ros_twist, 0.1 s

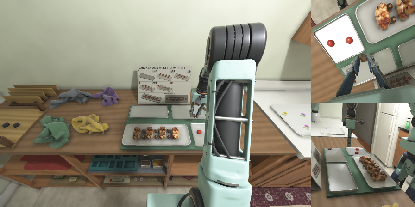R 530 -111 986, 0 0 -100, 18 98 0, 26. Base. Camera 3 135 1569, 73 0 -68, 1 -100 0

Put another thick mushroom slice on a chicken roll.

twist: {linear: {x: -0.080, y: 0.128, z: 0.001}, angular: {x: -0.01, y: 0.03, z: -1.62}}
gripper: {position: 0.026}
cmd_vel: {linear: {x: 0.000, y: 0.000}, angular: {z: 0.00}}
